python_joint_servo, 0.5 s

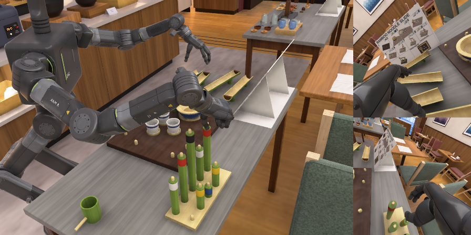R joints 73 40 -31 58 72 -82 -10, 639 -345 245, -8 25 -96, 95 31 1, 32, tips 15 23 124, 23 70 126, 6 70 125, -10 40 67, -22 39 59. L joints 60 47 -35 77 64 -74 -7, 610 353 175, 0 0 -100, -93 36 0, 96, tips 15 12 123, 21 -106 124, 4 -106 125, -13 -107 122, -28 -104 102. Torso joints 255. Base. Camera 566 -1156 801, -5 84 -54, 100 1 -6
right.servo_j([1.268, 0.694, -0.539, 1.013, 1.255, -1.435, -0.169])
right.gripper.move(0.032)
right.move_thumb(0.015, 0.023, 0.124)
right.move_index(0.023, 0.070, 0.126)
right.move_middle(0.006, 0.070, 0.125)
right.move_ring(-0.010, 0.040, 0.067)
right.move_little(-0.022, 0.039, 0.059)
left.servo_j([1.044, 0.818, -0.604, 1.349, 1.120, -1.285, -0.124])
left.gripper.move(0.096)
left.move_thumb(0.015, 0.012, 0.123)
left.move_index(0.021, -0.106, 0.124)
left.move_middle(0.004, -0.106, 0.125)
left.move_ring(-0.013, -0.107, 0.122)
left.move_little(-0.028, -0.104, 0.102)
torso.move(0.255)
base.move(0.000, 0.000, 0.000)

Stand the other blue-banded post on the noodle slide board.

right.servo_j([1.040, 0.800, -0.473, 0.939, 1.332, -1.236, -0.235])
right.move_little(-0.021, 0.039, 0.059)
left.servo_j([1.043, 0.817, -0.604, 1.347, 1.120, -1.284, -0.126])
